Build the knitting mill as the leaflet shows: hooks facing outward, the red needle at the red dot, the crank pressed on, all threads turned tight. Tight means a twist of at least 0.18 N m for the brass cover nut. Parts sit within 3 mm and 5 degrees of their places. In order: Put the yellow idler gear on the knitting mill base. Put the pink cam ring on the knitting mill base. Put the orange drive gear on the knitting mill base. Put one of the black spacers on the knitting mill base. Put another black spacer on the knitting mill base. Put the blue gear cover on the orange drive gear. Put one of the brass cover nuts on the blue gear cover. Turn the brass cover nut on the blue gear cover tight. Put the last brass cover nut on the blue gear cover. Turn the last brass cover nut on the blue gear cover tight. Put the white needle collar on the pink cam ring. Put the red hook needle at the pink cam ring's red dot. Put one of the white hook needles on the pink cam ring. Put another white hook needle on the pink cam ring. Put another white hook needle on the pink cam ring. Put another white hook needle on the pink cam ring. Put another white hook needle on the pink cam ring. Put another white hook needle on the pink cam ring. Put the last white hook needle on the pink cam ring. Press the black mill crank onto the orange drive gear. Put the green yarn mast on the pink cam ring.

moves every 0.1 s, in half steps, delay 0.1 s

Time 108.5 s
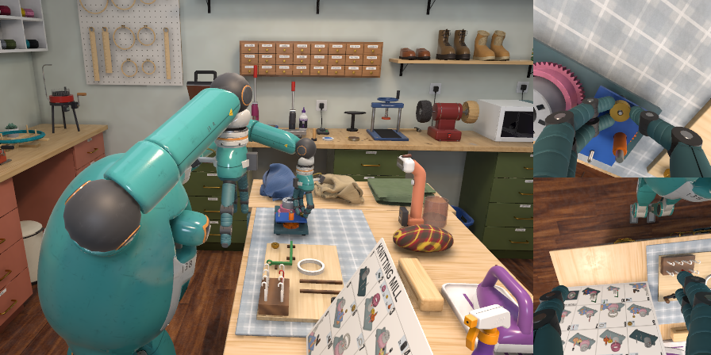C518 R487579432500600501509499600126t500425646i512574647m488574647e449554376 L535646605500600501523501403016t500517645i512483646m488484646e468573633

L500500500500608500500t500490497i500508498m500506498
L500500500500610500500t500489496i500509497m500508497
L500502500500608500500t500488495i500510496
L500502500500608500500
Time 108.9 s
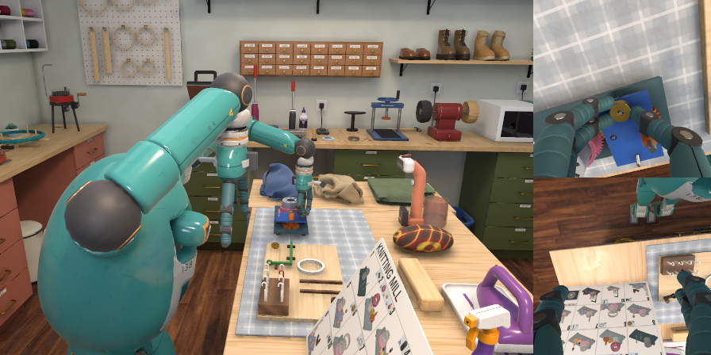C518 R487579432500600501509499600126t500425646i512574647m488574647e449554376 L535646605500600501445501417017t500517645i512483646m488484646e467574633

L500500500500610500500t500489496i500509497
L500500500500608500500
L500502500500602500500e501496499
L500500500500564500500
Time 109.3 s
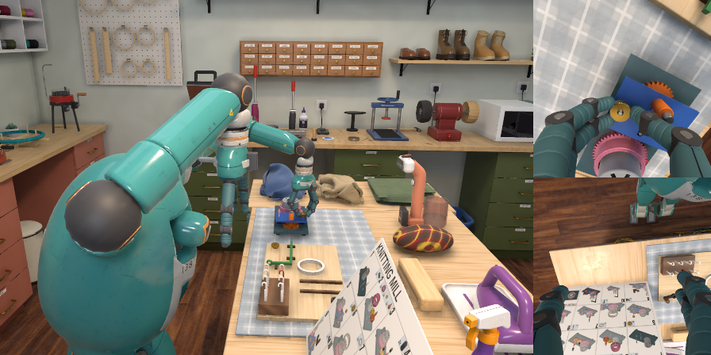C518 R487579432500600501509499600126t500425646i512574647m488574647e449554376 L535646605500600501402500482016t500517645i512483646m488484646e467574633

hold
Lt500491496i500508497m500506498
Lt500489496i500509497m500507498
Lt500492497i500507498m500505498
L500500497t500497499i500502499m500502499
L500498497500494500500t500501500i500499500m500499500
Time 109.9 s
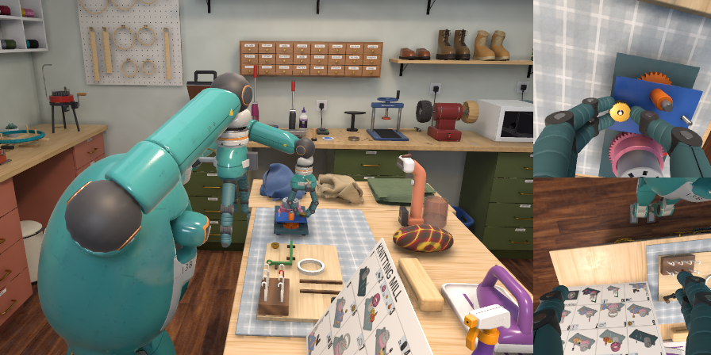C518 R487579432500600501509499600126t500425646i512574647m488574647e449554376 L535646605500600500400500491017t500517645i512483646m488484646e467574633

L500496497500456500500t500502500i500498500m500498500
L500494497500414500500t500503500i500497500m500498500
L501492499500396500500
L501492499500392500500
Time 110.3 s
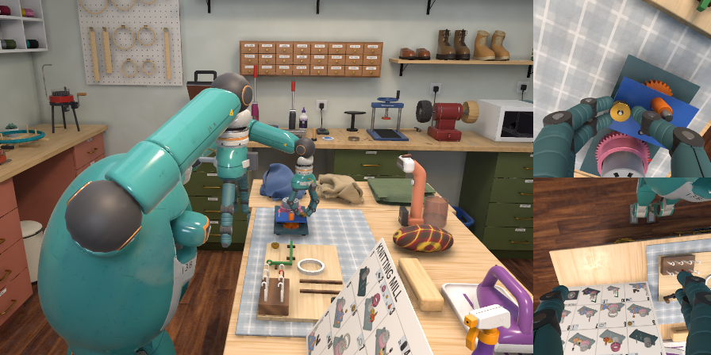C518 R487579432500600501509499600126t500425646i512574647m488574647e449554376 L535645605500600501413501450022t500520645i512481646m488481646e467574633

L501494499500390500500
L501496499500390500500m500499500
L501498501500392500500t500501500e499490499
L501498501499392499500i500499500m500498500
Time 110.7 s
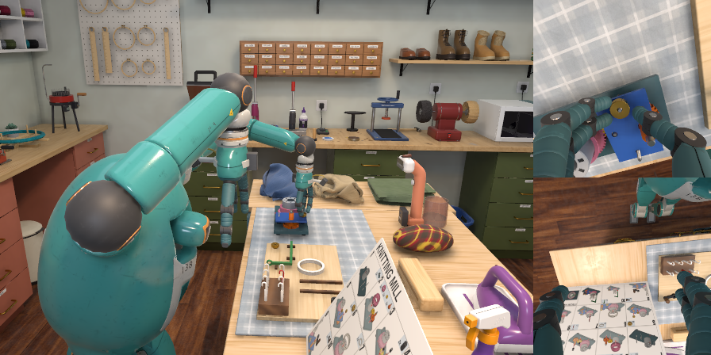C518 R487579432500600501509499600126t500425646i512574647m488574647e449554376 L535644604500600501478501402024t500521645i512479646m488480646e467573633

L503500500499392499500
L501506501499392501500t500501500
L501506501499390501500
L501506501499390501500
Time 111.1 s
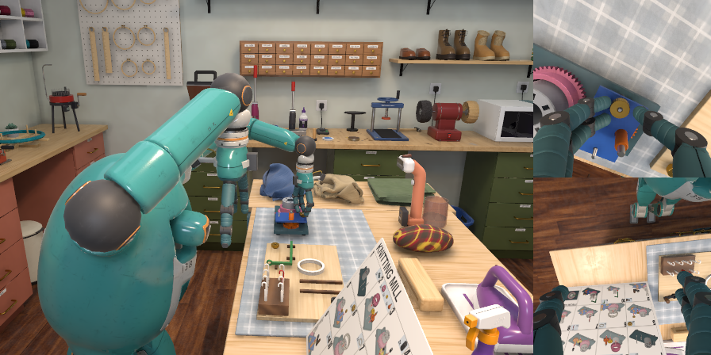C518 R487579432500600501509499600126t500425646i512574647m488574647e449554376 L536645605501600500557500417026t500522645i512479646m488479646e467573633

L501508501500392500500
L500508503500400500500t500497500i500504500m500503500
L500506500500438500500t500496500i500505500m500504500
L500504500500478500500
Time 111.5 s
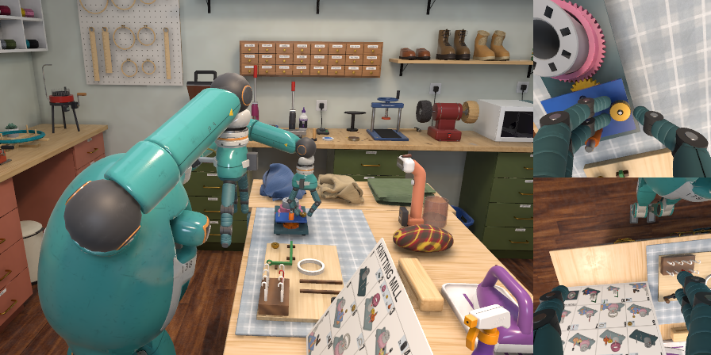C518 R487579432500600501509499600126t500425646i512574647m488574647e449554376 L536646605500600501598500479024t500521645i512480647m488480646e467574633

Lt500496500i500505500m500504500
L500500500t500496500i500499500m500504500
Lt500492497i500507497m500505498
Lt500475487i500521491m500519492
Lt500465478i500530485m500528486
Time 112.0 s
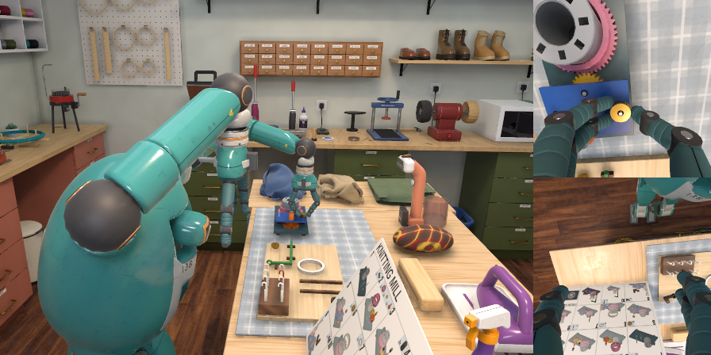C518 R487579432500600501509499600126t500425646i512574647m488574647e449554376 L536646605501600501598500482018t500517645i512483646m488483646e467574633

Lt500471483i500525489m500523489
Lt500472485m500523490
Lt500472484
Lt500471484m500524489
hold
L499498499500502500500t500469482i500525488m500525488
L500498500500522500500i500526488m500526488
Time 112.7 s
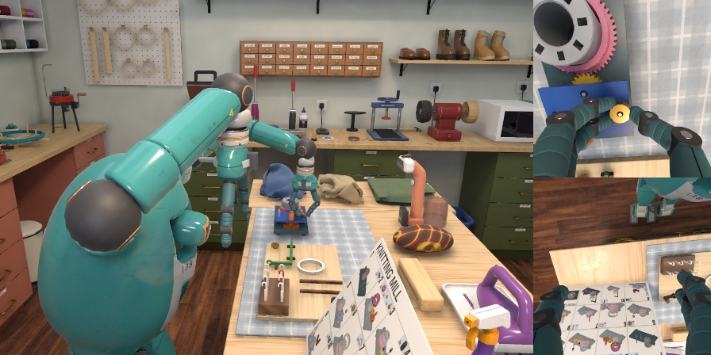C518 R487579432500600501509499600126t500425646i512574647m488574647e449554376 L536647605500600501598500482015t500516644i512485646m488484646e468574633

L501500499500544500500t500467480i500528487m500527487
L500498497500556500500t500465478i500529486m500529485e503494497
L500498497499562499500i500529485
L500500497499566499500t500464477m500530485
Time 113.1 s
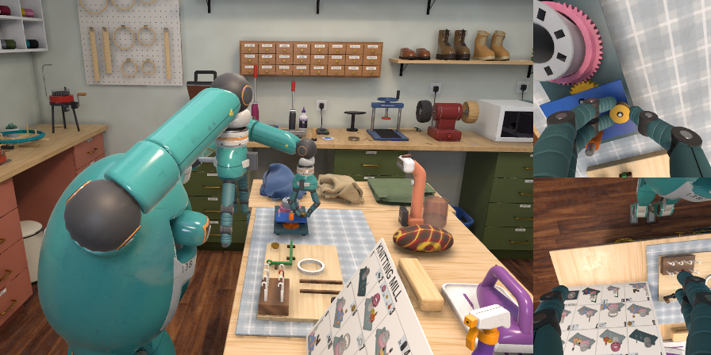C518 R487579432500600501509499600126t500425646i512574647m488574647e449554376 L536647605500600501587500451014t500516644i512485646m488484646e468573632

L499498499501566499500t500465478
L499498499501566499500
L499500499499562499500
L499498499499540499500
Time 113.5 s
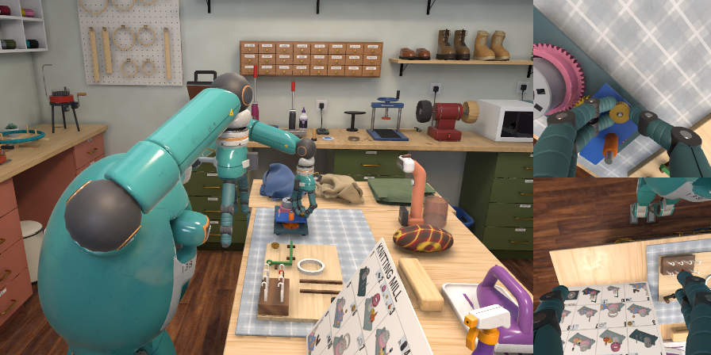C518 R487579432500600501509499600126t500425646i512574647m488574647e449554376 L536647605500600501553500415014t500515644i512485646m488484646e468574633

L500498500500518500500
L500498500500520500500
L499498499500530500500
L499498499499526499500
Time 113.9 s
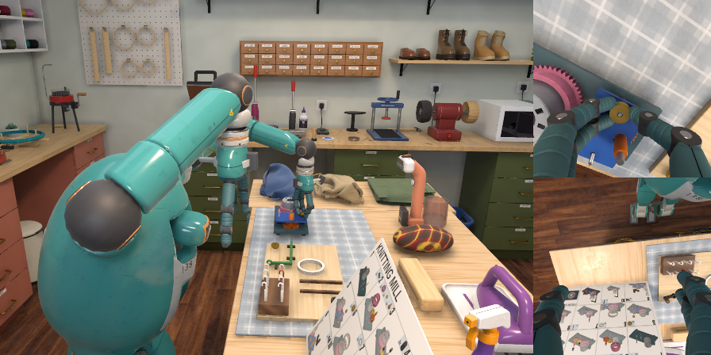C518 R487579432500600501509499600126t500425646i512574647m488574647e449554376 L536647605500600500535500406014t500516644i512485646m488484646e468574633

L500498500499518499500t500466479i500528486m500529485
L500498500500516500500
L500498500500514500500
L500500500500500500500
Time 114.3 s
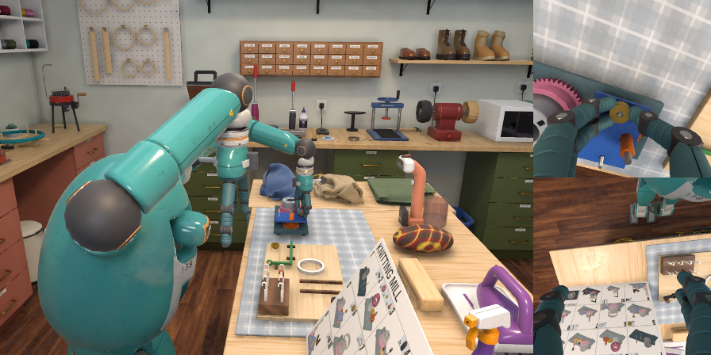C518 R487579432500600501509499600126t500425646i512574647m488574647e449554376 L536647605500600500522500402014t500516644i512485646m488484646e467574633

hold
hold
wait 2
L500500500500502500500
L500500500500510500500
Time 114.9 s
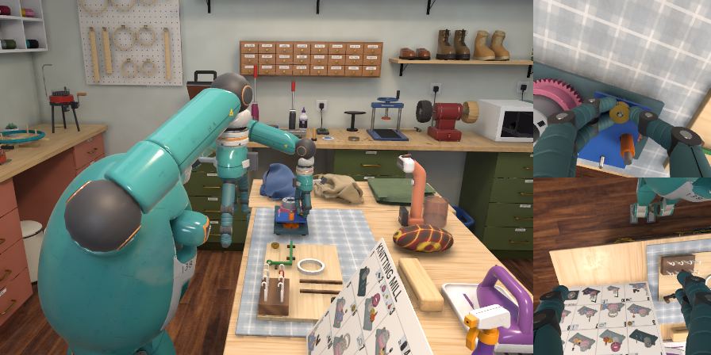C518 R487579432500600501509499600126t500425646i512574647m488574647e449554376 L536647605500600501523500403014t500516644i512485646m488484646e468574633

L500500500500518500500
L499500499499528499500
L499500499499534499500
L500500500500524500500
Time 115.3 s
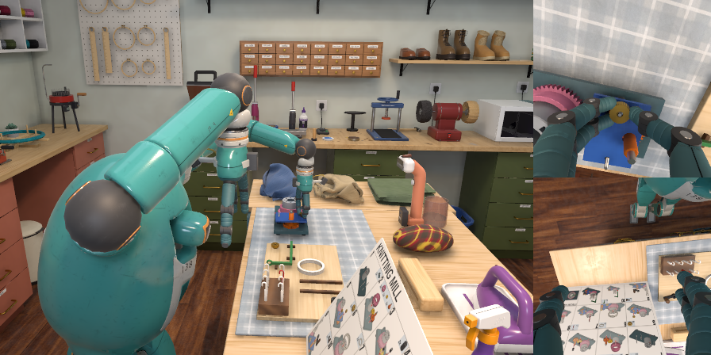C518 R487579432500600501509499600126t500425646i512574647m488574647e449554376 L536647604501600500508500400014t500516644i512485646m488484646e467574633

hold
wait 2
Lt500473486i500521491m500523490
Lt500490496i500508497m500508497
Lt500501500i500499500m500499500
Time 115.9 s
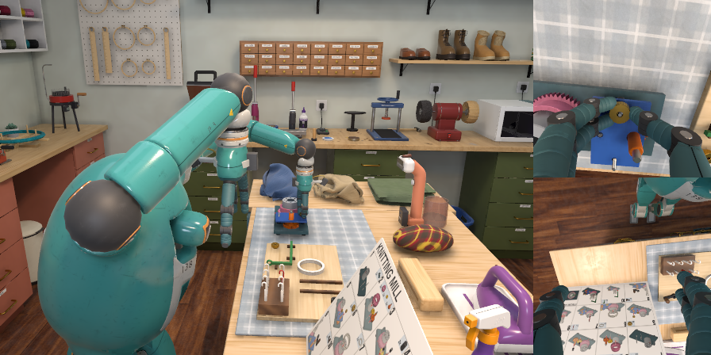C518 R487579432500600501509499600126t500425646i512574647m488574647e449554376 L536647604501600501502501400015t500516644i512485646m488484646e467574633

Lt500502500i500498500m500498500
Lt500503500i500497500m500497500
Lt500503500i500497500m500497500
hold
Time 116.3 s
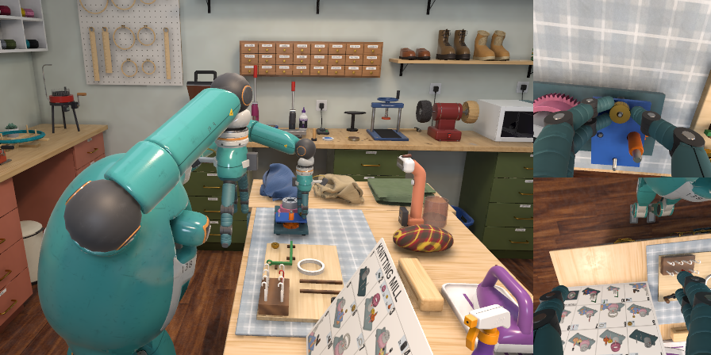C518 R487579432500600501509499600126t500425646i512574647m488574647e449554376 L536647604501600500501500400023t500520645i512481646m488479646e467574633

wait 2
Lt500501500i500498500m500499500
L500498500t500502500i500497500
L500488500m500499500
L500472500t500502501m500499500
L497446500
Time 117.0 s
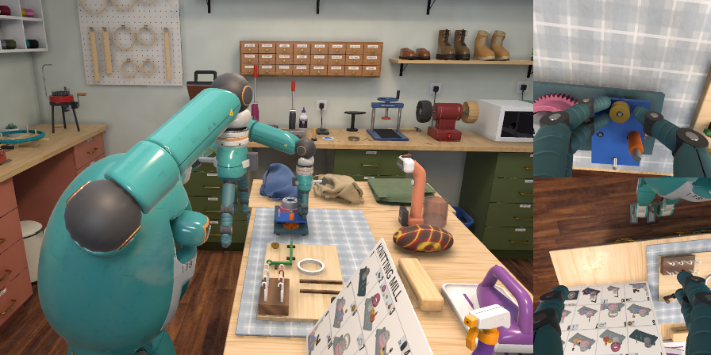C518 R487579432500600501509499600126t500425646i512574647m488574647e449554376 L536645604501600500501500400028t500523645i512478646m488478646e467574633

L495430494t500503500i500498500m500497500
L478446463500498500500t500502500
L460474431499494501500t500502500
L449498416500492503500
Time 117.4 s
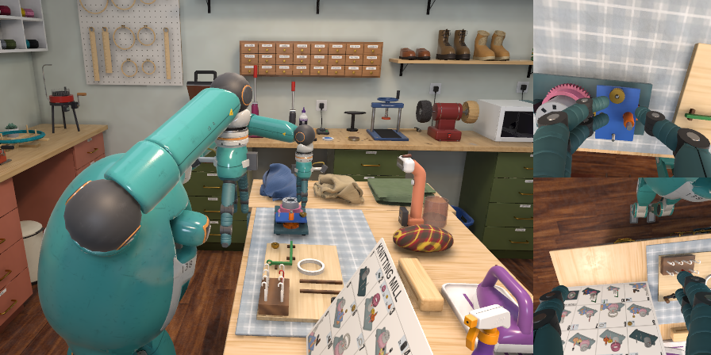C518 R487579432500600501509499600126t500425646i512574647m488574647e449554376 L532633599501600500502500400032t500525645i512476646m488476646e465570633

L447514413501492501500
L447524413500494500500
L448526415499494501500e523498487
L450528414499492501500e531504486
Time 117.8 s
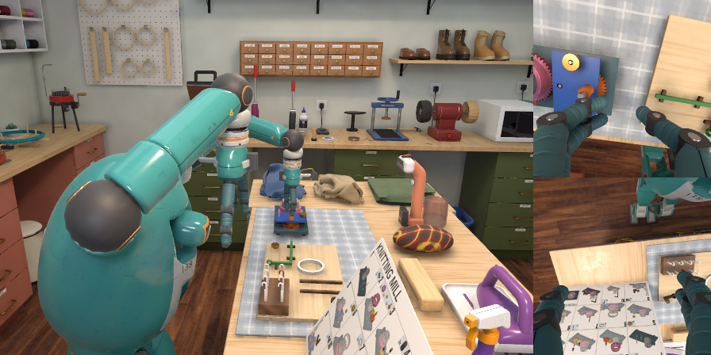C518 R487579432500600501509499600126t500425646i512574647m488574647e449554376 L521636580501600500508500400033t500525645i512476646m488475646e468571631

L452530417499492501500e538512482
L460542434e538520482
L471548453500496500500e532520485
L483548475e523520490
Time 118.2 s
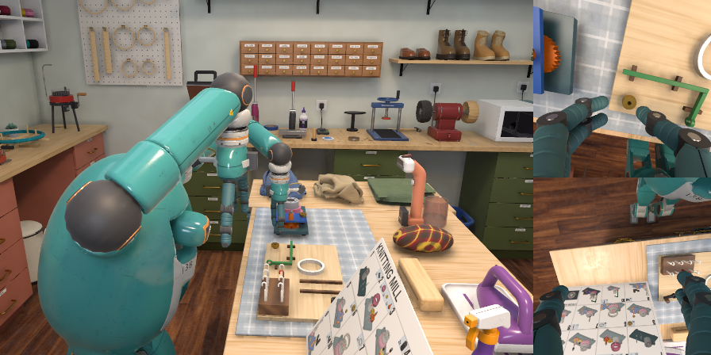C518 R487579432500600501509499600126t500425646i512574647m488574647e449554376 L511644563500600500512500401033t500525645i512476646m488475646e477574627

L498532491
L500518500
hold
hold
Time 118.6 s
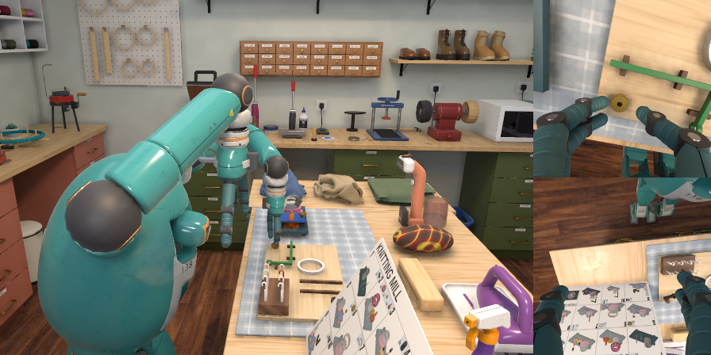C518 R487579432500600501509499600126t500425646i512574647m488574647e449554376 L510650561500600500513500401033t500525645i512476646m488475646e478576627

hold
L501510501
L501520504
L500524503
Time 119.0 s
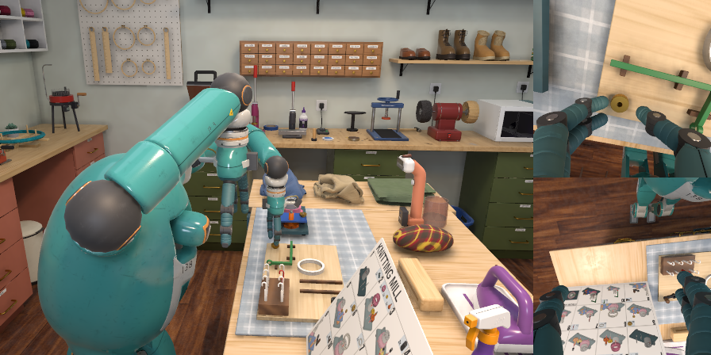C518 R487579432500600501509499600126t500425646i512574647m488574647e449554376 L510652561500600500513500401033t500525645i512476646m488475646e478577627

L500522500
L500514500
hold
hold
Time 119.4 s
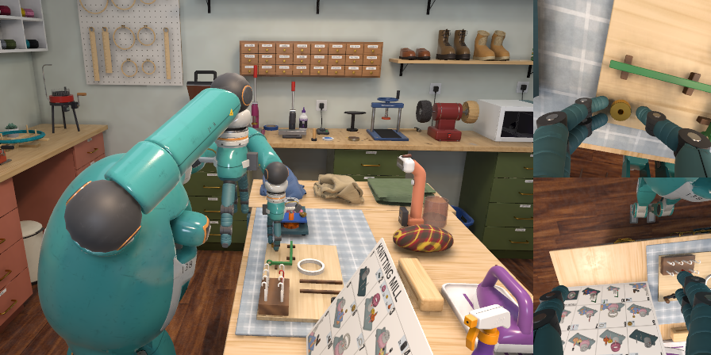C518 R487579432500600501509499600126t500425646i512574647m488574647e449554376 L510656562500600500513500401033t500525645i512476646m488475646e479579627

Lt500496500i500504500m500503500
Lt500495500i500505500m500509500
Lm500504500
Lt500495500i500505500m500504500
Lt500495500i500505500m500504500
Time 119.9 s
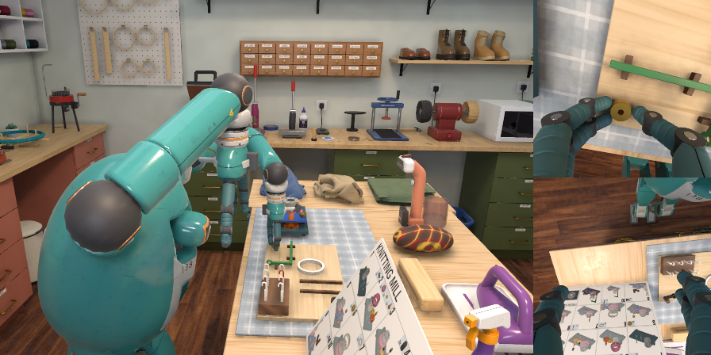C518 R487579432500600501509499600126t500425646i512574647m488574647e449554376 L510656562500600500513500401023t500520645i512481646m488480646e479579627

Lt500497499i500502499m500503499
Lt500493497i500506498m500506498
Lt500491496i500507497m500507498
hold
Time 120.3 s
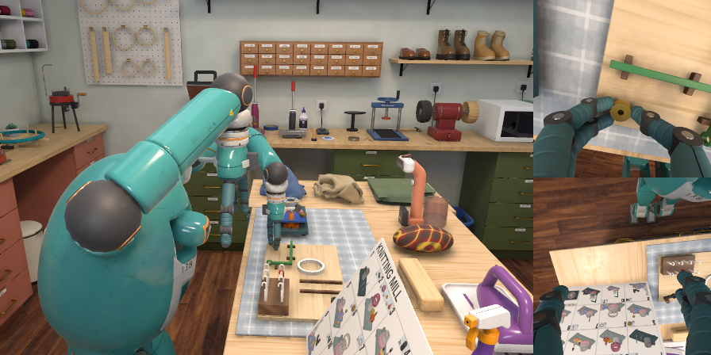C518 R487579432500600501509499600126t500425646i512574647m488574647e449554376 L510656562500600500513500401018t500518644i512482646m488483646e479579627

Li500508498m500507498
hold
Lt500492497i500507498
hold
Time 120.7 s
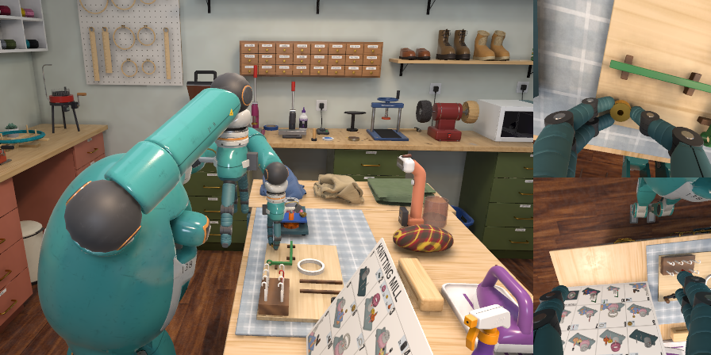C518 R487579432500600501509499600126t500425646i512574647m488574647e449554376 L510656562500600500513500401017t500517644i512483646m488484646e479579627

hold
L500488500
L500478503500496500500
L501474513500472500500
L503476524500448500500
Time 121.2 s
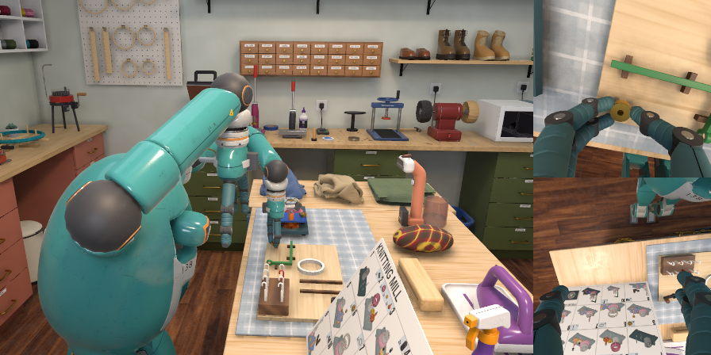C518 R487579432500600501509499600126t500425646i512574647m488574647e449554376 L510653562500600500517500401017t500517644i512483646m488484646e477577628

L504482531500432500500
L502486536500422500500
L504488537501416501500
L505488539501416501500t500491497i500508497m500507498
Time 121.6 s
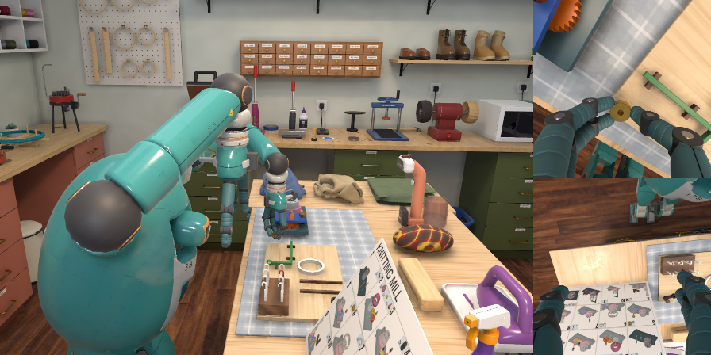C518 R487579432500600501509499600126t500425646i512574647m488574647e449554376 L511649569500600500565500424017t500517644i512483646m488484646e470574631

L504488537501418501500t500490497i500509497m500508498e471484513
L502488538503416500500t500488496i500510496m500509497e471482513
L504486537501416499500t500487495m500510496e472486511
L504488537500418500500i500511496e471490510
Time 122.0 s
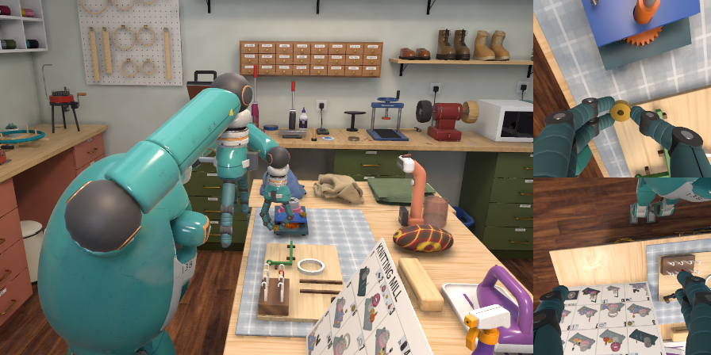C518 R487579432500600501509499600126t500425646i512574647m488574647e450554376 L511646578499600501598501479017t500517645i512483646m488484646e464571634

L504486537500418500500t500487495e473490508
L502490538500416503500t500489496i500509497m500508497e474490507
L503488540500416503500t500490497i500508498m500507498
L504488537501416501500t500489496i500509497m500508497
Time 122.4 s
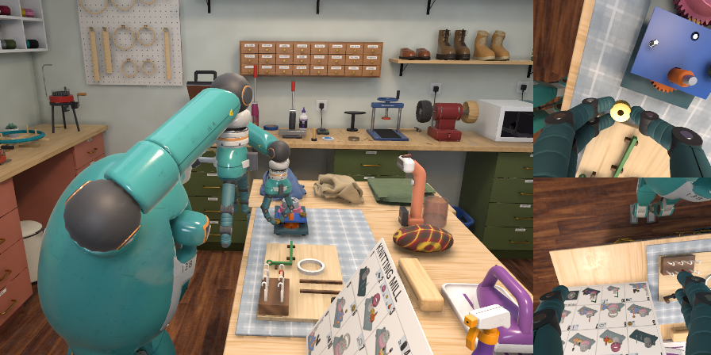C518 R487579432500600501509499600126t500425646i512574647m488574647e449554376 L512643586498600500591502541016t500517645i512483646m488484646e458569635

L504486537500416500500t500491497i500508498m500507498
L504486537500418500500t500489496i500509497m500508497
L503488540499418501500t500491497i500508498m500507498
L503488540499416501500i500508497
